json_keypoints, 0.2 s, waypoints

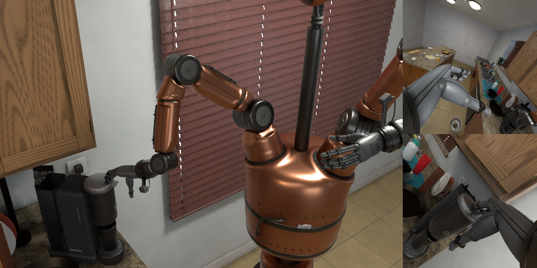R 317 -567 1262, -1 -38 -92, -2 -92 38, 81, tips 13 -10 103, 18 90 104, 3 92 105, -11 90 102. L 443 88 1615, -12 -94 -31, -99 13 -2, 81, tips 13 10 103, 18 -89 104, 3 -89 105, -11 -90 102. Camera 1348 69 2134, -83 -27 -49, -31 95 -1
{"right": {"points": [317.8, -521.1, 1372.7, 318.0, -520.7, 1242.5, 315.8, -613.6, 1281.1], "thumb": [12.6, -10.4, 103.3], "index": [17.7, 89.8, 104.0], "middle": [3.3, 91.6, 104.5], "ring": [-10.5, 90.2, 102.5]}, "left": {"points": [457.7, 201.2, 1651.9, 393.4, 94.4, 1614.4, 493.1, 81.2, 1616.0], "thumb": [12.6, 10.3, 103.3], "index": [17.8, -89.0, 104.3], "middle": [3.3, -89.5, 105.3], "ring": [-10.6, -90.1, 102.1]}}

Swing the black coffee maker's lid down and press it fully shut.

{"right": {"points": [317.2, -521.9, 1365.7, 317.4, -520.5, 1235.6, 315.2, -613.7, 1273.4], "thumb": [12.5, -10.3, 103.3], "index": [17.8, 89.0, 104.3], "middle": [3.3, 89.6, 105.3], "ring": [-10.4, 90.2, 102.5]}, "left": {"points": [457.8, 201.2, 1651.7, 393.5, 94.5, 1614.3, 493.2, 81.3, 1615.9]}}
